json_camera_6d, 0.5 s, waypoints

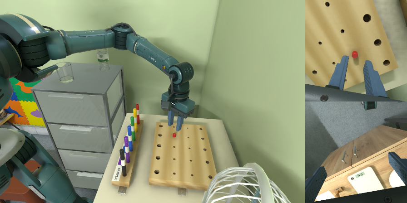R -316 180 27, -2 84 54, 38 -50 78, 110. L 82 88 651, -2 84 54, -70 -40 59, 28. Base. Camera 483, 2 -84 -54
{"right": {"position": [-0.316, 0.180, 0.027], "rotation": [-0.925, -0.218, 0.312, 0.380, -0.496, 0.781], "gripper": 0.110}, "left": {"position": [0.082, 0.088, 0.651], "rotation": [-0.716, 0.363, -0.596, -0.698, -0.400, 0.594], "gripper": 0.028}, "base": [0.000, 0.000, 0.000]}

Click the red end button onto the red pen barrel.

{"right": {"position": [-0.317, 0.180, 0.027], "rotation": [-0.925, -0.218, 0.312, 0.380, -0.496, 0.780], "gripper": 0.110}, "left": {"position": [0.086, 0.111, 0.665], "rotation": [-0.716, 0.366, -0.595, -0.698, -0.394, 0.598], "gripper": 0.028}, "base": [0.000, 0.000, 0.000]}
